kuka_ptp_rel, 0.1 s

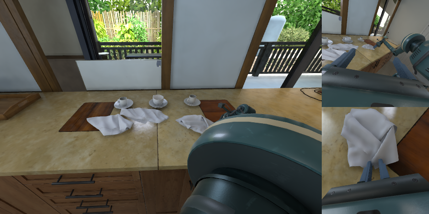R joints -25 37 65 82 -111 84 -60, 234 -669 17, 57 5 -82, 11 -99 2, 20. L joints 39 21 -10 99 -66 87 -39, 435 75 323, -18 -98 -7, -98 17 13, 110. Torso joints 480. Head -47 34. Camera 89 -65 527, 56 -61 -55, -73 -68 0

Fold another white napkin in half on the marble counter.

R: PTP_REL {A1 -0.13, A2 -0.27, A3 0.01, A4 0.49, A5 -0.10, A6 -0.09, A7 0.06}
R: GRIP(11.8)
